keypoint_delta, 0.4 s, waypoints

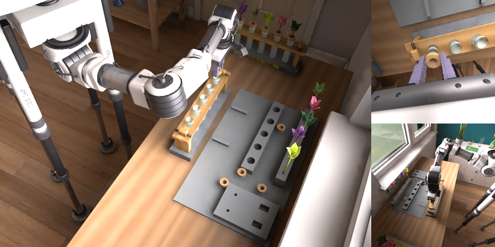R 123 927 929, 0 100 0, -46 0 -89, 29. Base. Camera 1880, 1 80 60, 100 -1 0

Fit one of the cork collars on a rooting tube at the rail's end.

R500506500499501496503501504 B500500500
